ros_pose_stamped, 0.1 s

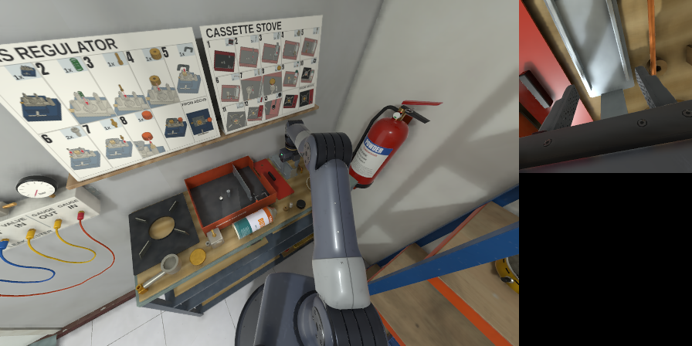R 650 161 853, -5 -4 -100, 64 -76 0, 75. Base. Camera 18 172 1497, 65 15 -75, 23 -97 0
pose: {position: {x: 0.6502, y: 0.1610, z: 0.8532}, orientation: {x: 0.939, y: 0.343, z: -0.029, w: 0.009}}
gripper: {position: 0.0749}
base: {forward: 0.0000, left: 0.0000, turn_left: 0.000}

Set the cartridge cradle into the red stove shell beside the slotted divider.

pose: {position: {x: 0.6597, y: 0.1688, z: 0.8471}, orientation: {x: 0.939, y: 0.344, z: -0.028, w: 0.009}}
